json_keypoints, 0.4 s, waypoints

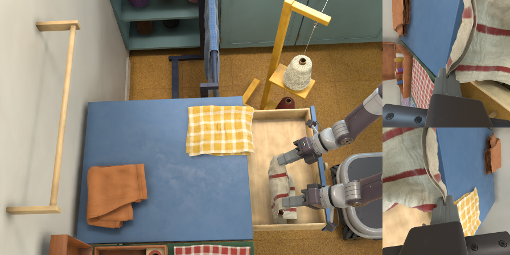R 628 31 881, 80 16 -58, 59 0 81, 3. L 634 174 883, 81 -8 -58, -58 1 -81, 3. Base. Camera 897 489 2246, 2 -40 -91, -100 5 -5
{"right": {"points": [532.3, 11.8, 951.0, 621.1, 31.2, 871.9, 634.6, 31.0, 890.2]}, "left": {"points": [536.6, 183.3, 953.2, 627.0, 174.3, 874.1, 640.3, 174.2, 892.6]}, "base": [0.0, 0.0, 0.000]}

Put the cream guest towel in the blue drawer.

{"right": {"points": [608.5, 11.1, 886.5, 691.2, 31.0, 801.1, 706.3, 30.8, 818.9]}, "left": {"points": [612.2, 183.0, 889.6, 696.7, 174.2, 804.0, 711.7, 173.9, 821.9]}, "base": [0.1, 0.0, 0.000]}
